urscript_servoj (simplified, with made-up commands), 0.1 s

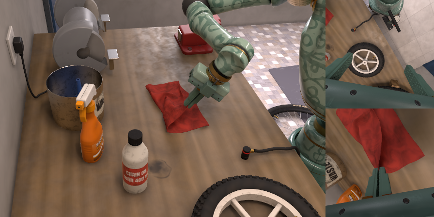R joints 42 67 -52 128 89 -134 78, 390 -396 83, 20 -46 -86, -33 80 -51, 2. L joints 138 8 -96 79 -92 121 -150, 412 -4 432, 0 0 -100, 0 100 0, 110. Torso joints 340. Camera 1119 -65 723, -66 -38 -64, -54 84 5
right: servoj([0.7290, 1.1655, -0.9130, 2.2420, 1.5570, -2.3404, 1.3644])
right: rq_move(251)
left: servoj([2.4005, 0.1417, -1.6724, 1.3799, -1.6046, 2.1154, -2.6175])
left: rq_move(0)
set_torso([0.340])

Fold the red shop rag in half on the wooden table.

right: servoj([0.7349, 1.1203, -0.9678, 2.2754, 1.5871, -2.4208, 1.4875])
right: rq_move(248)
